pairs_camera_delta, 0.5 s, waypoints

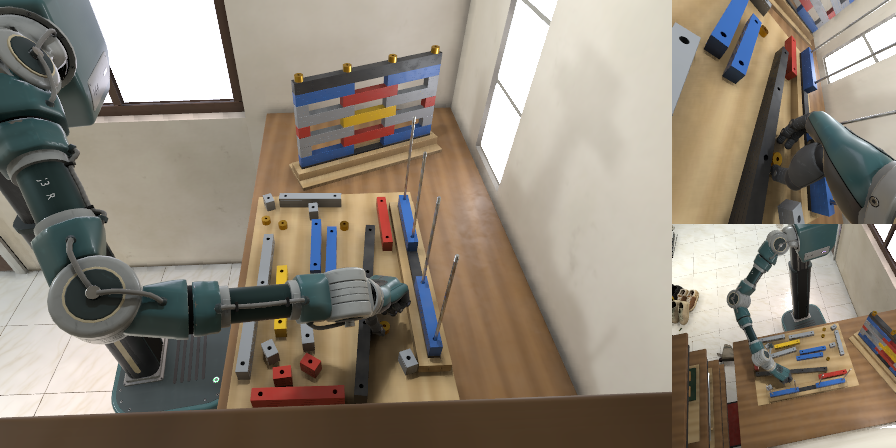R 93 184 824, 27 76 59, 38 -65 66, 33, tips 15 23 124, 24 71 126, 6 70 125, -10 40 66, -22 40 59. Base. Camera 743, -2 -72 -70

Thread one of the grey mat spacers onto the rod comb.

position x=-18 y=-66 z=+12 rotation rx=+4.8 ry=+4.0 rz=+8.3 thumb thumb_x=+0 thumb_y=+0 thumb_z=+0 index index_x=+0 index_y=+0 index_z=+0 middle middle_x=+0 middle_y=+0 middle_z=+0 ring ring_x=+0 ring_y=+0 ring_z=+0 little little_x=+1 little_y=-1 little_z=+1 | base forward=+0 left=+0 turn_left=+0.0
